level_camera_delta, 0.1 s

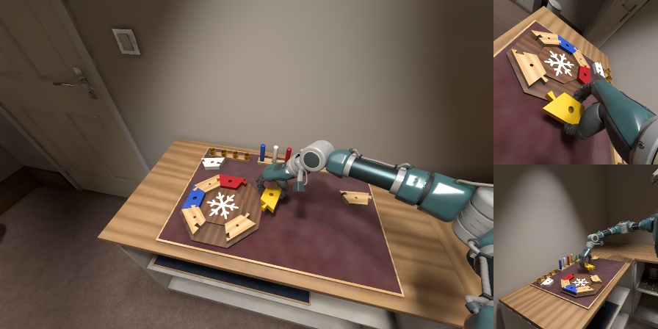R 84 529 406, 1 100 0, -91 1 42, 48, tips 15 14 124, 24 76 125, 7 76 125, -10 42 56, -22 42 51. Base. Camera 609, 0 70 72, 100 0 0

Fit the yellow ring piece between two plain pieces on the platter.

R468486479500527500485t502536491i498481496m499482495r499501500l500500501 B500500500
